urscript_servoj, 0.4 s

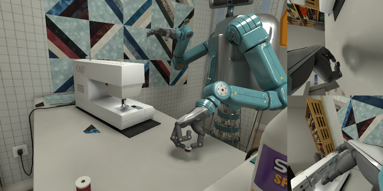R joints 62 13 -49 137 9 -89 104, 459 51 425, 36 83 -43, 93 -27 27, 96, tips 15 -12 123, 21 106 124, 4 106 125. L joints -24 13 34 124 1 -56 -17, 282 554 40, -10 61 -79, -99 -16 0, 7, tips 18 -31 107, 18 -61 108, 6 -44 65. Torso joints 278. Camera 340 1011 323, 19 -95 -25, -98 -20 3
servoj([1.0735, 0.2202, -0.8559, 2.3878, 0.1538, -1.5457, 1.8161]) # right
rq_move(0) # right
set_thumb([0.015, -0.012, 0.123]) # right
set_index([0.021, 0.106, 0.124]) # right
set_middle([0.004, 0.106, 0.125]) # right
servoj([-0.4170, 0.2352, 0.5950, 2.1602, 0.0174, -0.9848, -0.2961]) # left
rq_move(236) # left
set_thumb([0.018, -0.031, 0.107]) # left
set_index([0.018, -0.061, 0.108]) # left
set_middle([0.006, -0.044, 0.065]) # left
set_torso([0.278])

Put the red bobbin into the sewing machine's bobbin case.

servoj([-0.4251, 0.3094, 0.4959, 2.3010, 0.0919, -1.0576, -0.3649]) # left
rq_move(245) # left
set_thumb([0.018, -0.032, 0.106]) # left
set_index([0.019, -0.058, 0.107]) # left
set_middle([0.006, -0.044, 0.067]) # left
